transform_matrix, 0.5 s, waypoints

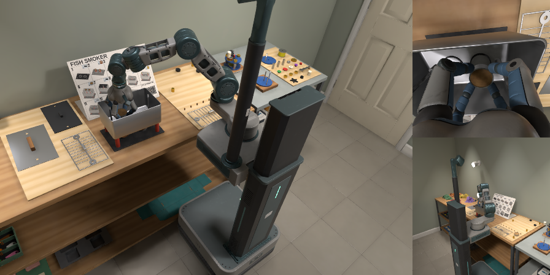R 445 411 148, 11 -1 -99, 77 64 8, 48, tips 0 -33 157, 33 0 157, 0 34 157, -33 0 157. Base. Camera -636 827 1063, 55 -48 -68, -59 -80 9
matrix: -0.632 0.767 0.108 0.445 0.772 0.636 -0.006 0.411 -0.073 0.080 -0.994 0.148; gripper: 0.048; thumb: 0.000 -0.033 0.157; index: 0.033 0.000 0.157; middle: 0.000 0.034 0.157; ring: -0.033 0.000 0.157
base: 0.000 0.000 0.000

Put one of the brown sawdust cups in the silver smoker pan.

matrix: -0.632 0.767 0.109 0.445 0.772 0.636 0.001 0.411 -0.069 0.085 -0.994 0.114; gripper: 0.033; thumb: 0.000 -0.022 0.153; index: 0.015 0.000 0.150; middle: 0.000 0.016 0.150; ring: -0.014 0.000 0.150
